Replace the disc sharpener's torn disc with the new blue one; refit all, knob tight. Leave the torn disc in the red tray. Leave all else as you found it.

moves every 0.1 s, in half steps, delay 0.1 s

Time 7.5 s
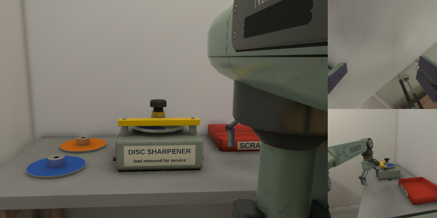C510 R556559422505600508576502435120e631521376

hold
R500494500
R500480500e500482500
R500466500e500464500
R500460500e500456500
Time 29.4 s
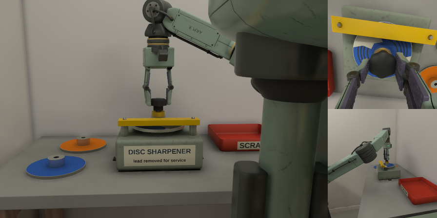C510 R495531458500600501407500463047e565511419

R500500500500432500500
hold
R500500500500496500500
R500502500500508500500
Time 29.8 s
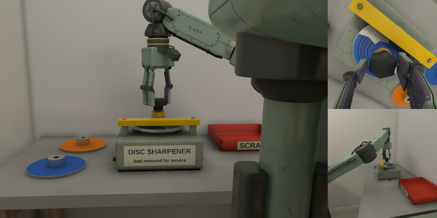C510 R495531458500600501422500437056e565511418

R500500500500546500500
R500500500500588500500
R500500500500608500500
R500500500500612500500
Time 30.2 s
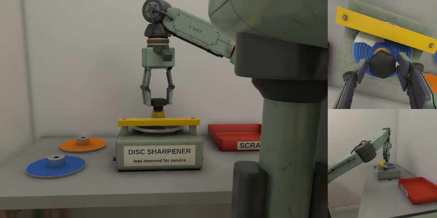C510 R494531458500600500401500486056e565509417

R500498500500612500500
R500500500500614500500
R500500500502612501500
R500500500499614502500e505474484
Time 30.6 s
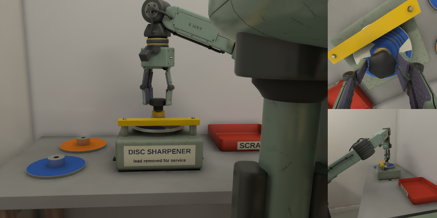C510 R494531458501600501423500564056e566505415

R500500500499610502500
R500500500500612500500e499496497
R500500500500612500500
R500500500500612500500e500506504
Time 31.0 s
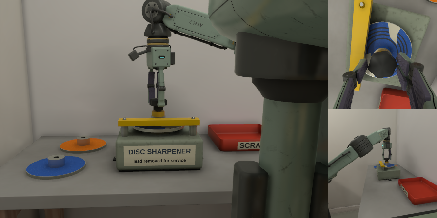C510 R494531458500600500493500600056e566502413

R500498500500614500500
R500500500500612500500e499504502
R500500500500612500500e499504502
R500502500500614500500
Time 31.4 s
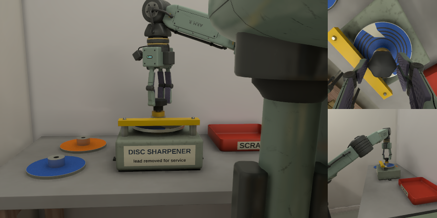C510 R494531458500600500570500571056e566503414

R500500500500610500500e500500500
R500498500500612500500
R500500500500612500500e500506504
R500500500500614500500
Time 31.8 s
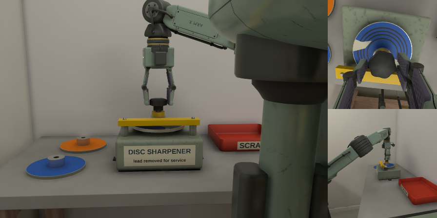C510 R495531458500600500600500496056e566502413

R500502500500612500500e501502503
R500500500500614500500e499502502
R500500500500614500500e500500500
R500500500500612500500e499502502
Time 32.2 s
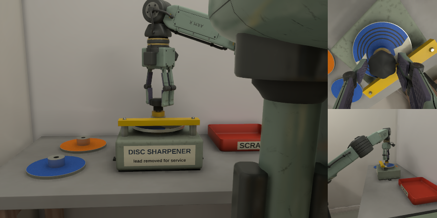C510 R494531458500600500565500424056e566502413

R500500500500612500500
R500500500500604500500
R500498500500568500500
hold
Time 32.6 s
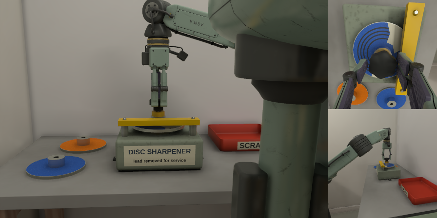C510 R494531458500600500501500400056e566500412

hold
hold
R500500500500500500482
hold
hold
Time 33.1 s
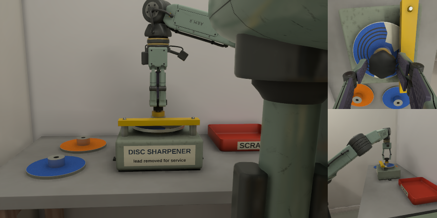C510 R494531458500600500499500400055e566500412

hold
hold
hold
hold
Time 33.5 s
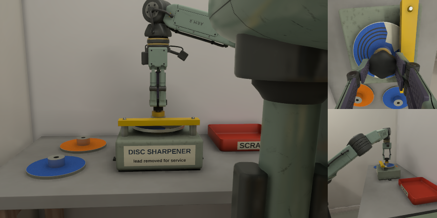C510 R494531458500600500500500400047e566500412

hold
R500500500500476500500
R500500500500432500500
R500500500500398500500
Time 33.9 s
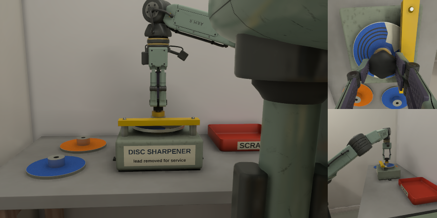C510 R494531458500600500513500401047e566501413

R500500500500388500500
R500500500500388500500
R500500500500388500500
R500498500500388500500
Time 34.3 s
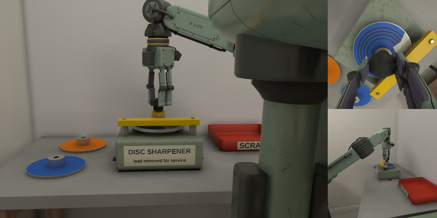C510 R494531458500600500581500441046e566506415

R500498500500388500500
R500498500500386500500
R502498501500386500500
R502498501500388500500
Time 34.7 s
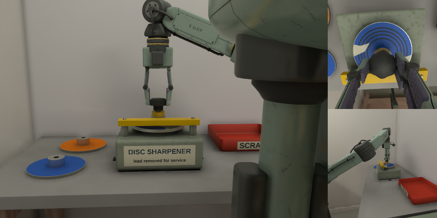C510 R494531458500600500598500521046e565509418

R500498500500388500500e498504503
R500498500500388500500
R502498501500388500500e501496498
R502496501500388500500
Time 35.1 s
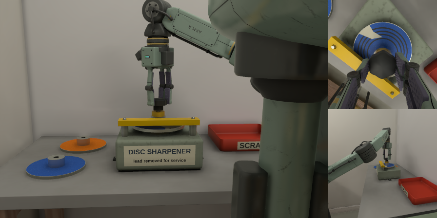C510 R494531458500600500559500580046e564510418

R502496501500390500500e499496497
R500496500500386500500e499494497
R500496500500388500500
R500496500500388500500e498498499
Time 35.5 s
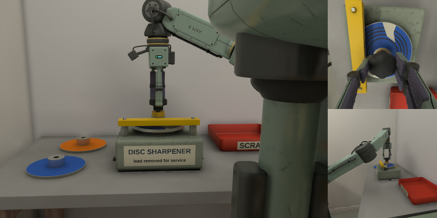C510 R494531458500600500471500596046e565510418

R500496500500388500500
R500496500500386500500e499496497
R499496502500386500500e500494496
R500496500500388500500
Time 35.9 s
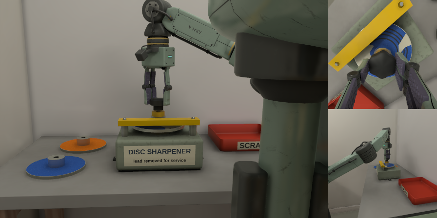C510 R495531458500600500414500552046e565510418

R500494500500390500500e498498499
R500494500500388500500e499494497
R500494500500386500500e499494497
R500494500500412500500
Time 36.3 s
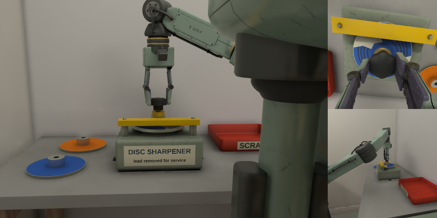C510 R495531458500600500408500462046e565510418

R500494500500458500500
hold
hold
R500498500500500500507
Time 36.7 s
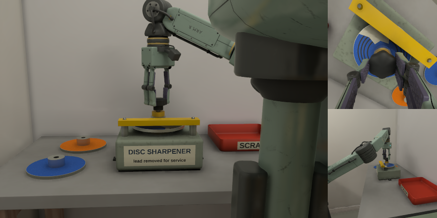C510 R495531458500600500422500437046e565510418

R500500500500500500510
R500500500500500500509
hold
hold
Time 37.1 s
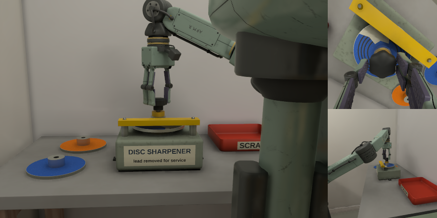C510 R495530458500600500423500437056e565510418

R500502500500508500500
R500502500500546500500
R500500500500588500500
R500498500500610500500
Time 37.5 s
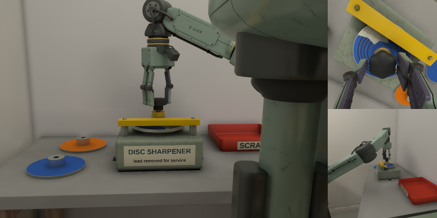C510 R494531458500600500411500455056e565509418

R500498500500614500500e504476486
R500500500500614500500
R500500500500612500500
R500500500499612502500
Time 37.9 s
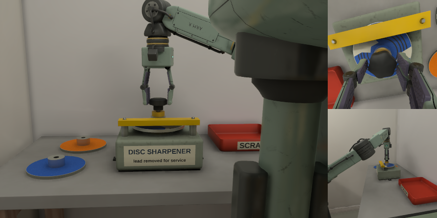C510 R494531458501600500407500536056e565505415

R500500500500612500500
R500500500500612500500e501492494
R500500500500612500500
R502500501500612500500e502502501
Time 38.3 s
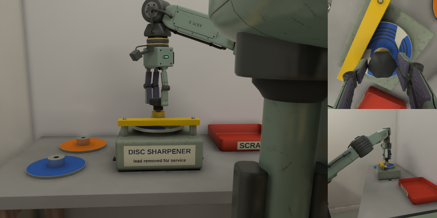C510 R494531458501600500454500589056e566502414

R500498500500612500500e501504503
R498500499500610500500e500500500
R500500500500612500500e500502500
R500500500500612500500
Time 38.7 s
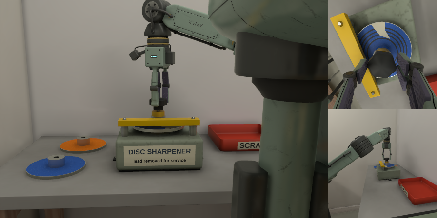C510 R494531458500600500545500589056e566502414

R500500500500612500500e501498498
R500500500500612500500e502502501
R500500500500610500500e500500500
R500500500500612500500e499502502
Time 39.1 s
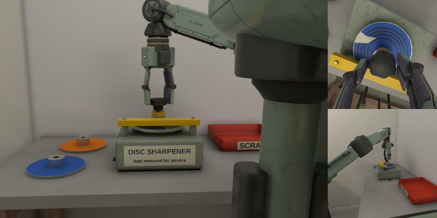C510 R494531458500600500596500527056e566502413

R500500500500612500500
R500502500500612500500e501502503
R500500500500612500500
R500500500500614500500e501502503
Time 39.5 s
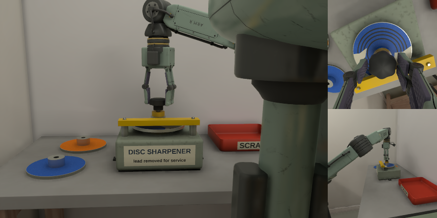C510 R494531458500600500585500448056e566502413

R500498500500612500500e501504503
R500500500498612499500
R500500500500604500500
R500500500500566500500
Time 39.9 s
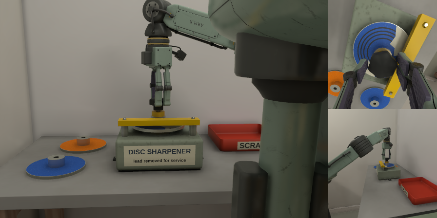C510 R494531458500600500519500402056e566500412

R500500500500526500500
hold
R500500500500500500482
hold
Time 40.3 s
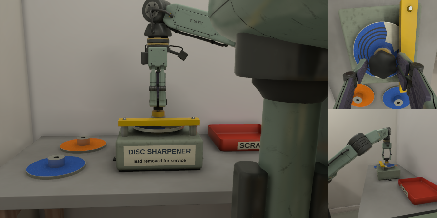C510 R494531458500600500499500400056e566500412

hold
hold
hold
hold
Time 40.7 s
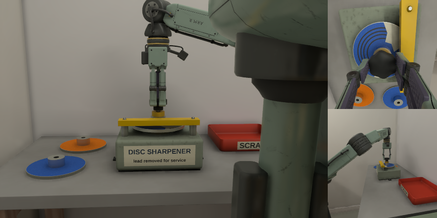C510 R494531458500600500499500400047e566500412

hold
hold
R500500500500492500500
R500500500500452500500
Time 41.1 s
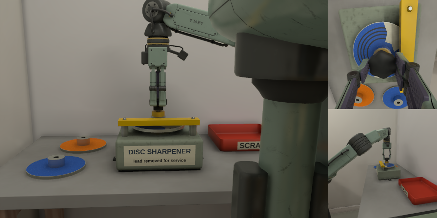C510 R494531458500600500500500400047e566500412

R500500500500412500500
R500498500500394500500
R500498500500388500500e497528517
R500498500500386500500
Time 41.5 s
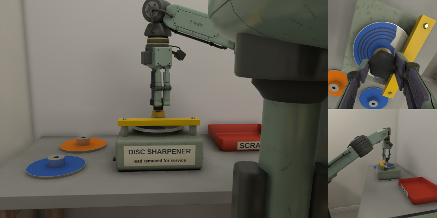C510 R494531458500600500559500419047e566504415

R500498500500388500500
R500498500500388500500
R500498500500388500500
R500498500500388500500
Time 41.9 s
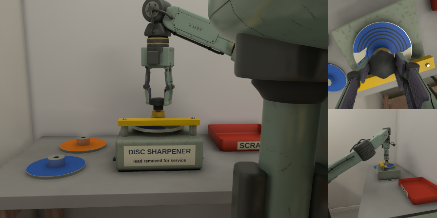C510 R494531458500600500599500490047e565508417

R500498500500388500500
R500498500500388500500e499502502
R500498500500386500500
R500496500500388500500e499496497
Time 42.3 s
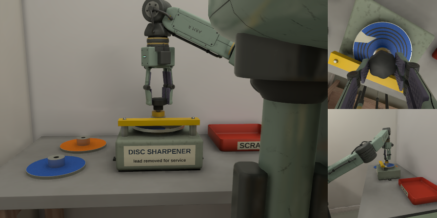C510 R494530458500600500575500566047e564510418

R500496500500388500500
R500496500500388500500e499496497
R500496500500388500500
R500498500500388500500e501496498
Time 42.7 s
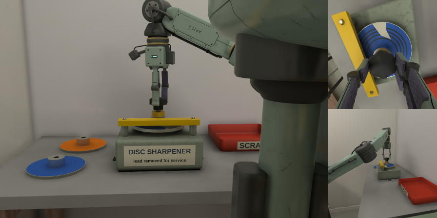C510 R494530458500600500502500600047e564510418

R499500502500388500500
R502500501500386500500e501498498
R500500500500388500500
R500498500500388500500e501498498
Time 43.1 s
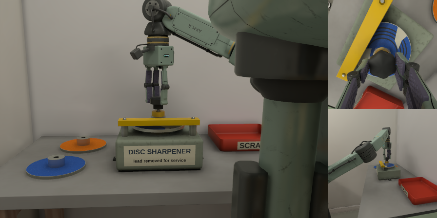C510 R495530458500600500427500568047e564510418

R500498500500388500500e501494498
R500500500500388500500
R500500500500388500500e500500500
R500500500500388500500e498496499
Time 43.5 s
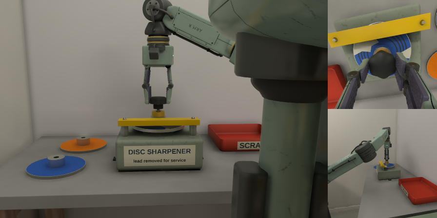C510 R494530458500600500400500492047e564510418

R500498500500396500500e502496497
R500498500500432500500
hold
R500500500500496500500
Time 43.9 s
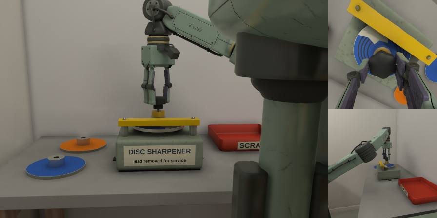C510 R494530458500600500421500438047e564509418

hold
R500498500
R500490500
R505480499500502500500e499482490
R526482499500516500500
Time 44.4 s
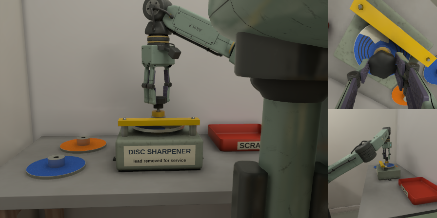C510 R495528458500600500422500437047e564508417

R552490499500532500500
R580500499500538500500
R599510499500538500500
R605522500500538500500
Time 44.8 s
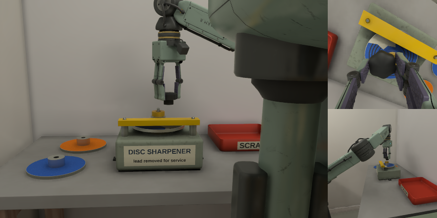C510 R508527458500600501410500456047e579507414

R602532501498538499500
R599544499498540499500
R594554499498540499500
R583564499498538499500
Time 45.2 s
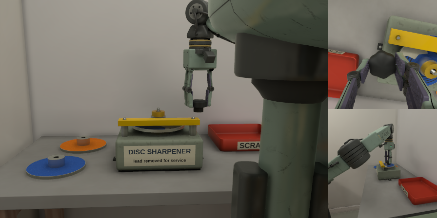C510 R529535457500600501401500483047e599511408

R574576501498538499500e573528469
R558586500500538500500
R545594499500538500500
R528592500500538500500
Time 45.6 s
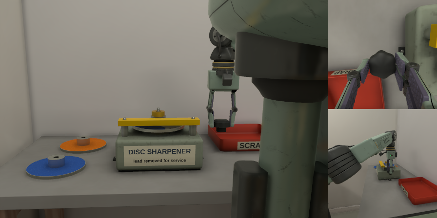C510 R544552457500600500401500512047e612518403

R514584499499536502500
R505558499500522500500
R503536499
R500514500
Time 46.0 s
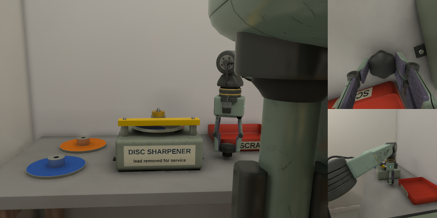C510 R547568457500600500405500533047e616524402

hold
hold
R500500500500500500515
hold
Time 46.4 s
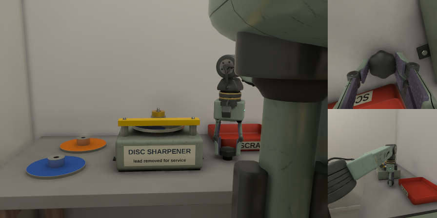C510 R547569457500600500405500532047e616524402

hold
hold
hold
hold
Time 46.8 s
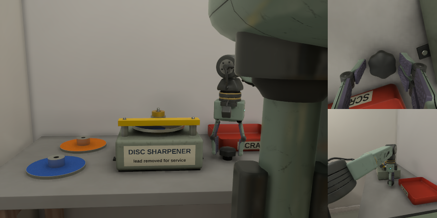C510 R547569457500600500405500533062e616524402

R500490500
R500474500
R500452500497508501493
R498430499493522503500
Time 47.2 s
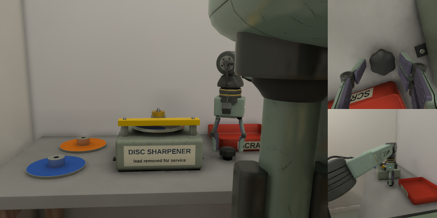C510 R547565457500600500406500533062e616523402

R498414499490532505500
R500404500490536505500
R500406500490538505500
R498414499491538506500
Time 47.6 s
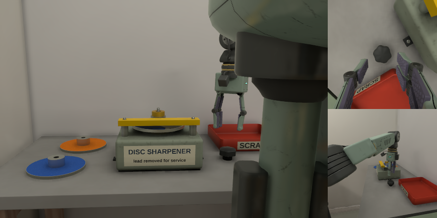C510 R547544457495600493418500557055e610512401

R494436491490536508500
R487458476490536508500
R474468454490536508500e509474473
R459468436493536508500e512474468
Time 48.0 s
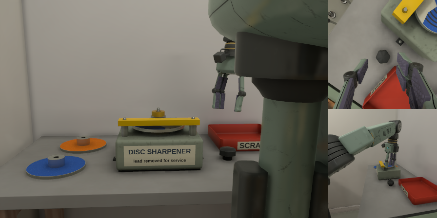C510 R544533452486598489437500577055e610507398

R445464429495536509500e510492483
R434462432494536510500e503508502
R423462446493536512500e489504514
R414462469493536512500e471500525
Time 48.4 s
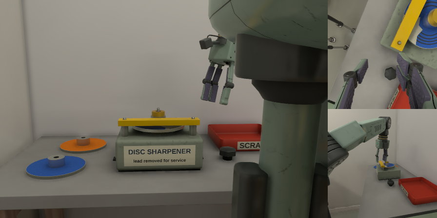C510 R530525438477597490459499591055e610505397

R405468494495536511500e456502539
R407480523497536512500e447514550
R411492547497536512500e446518547
R421506564499536513500e446526547
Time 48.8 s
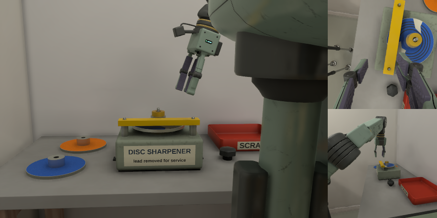C510 R510520441467594495485500599055e599507406

R430524572499536513500e460530539
R442544572502536513500e475530529
R457556560501528510500e486546531
R471560536501514505500e492552528
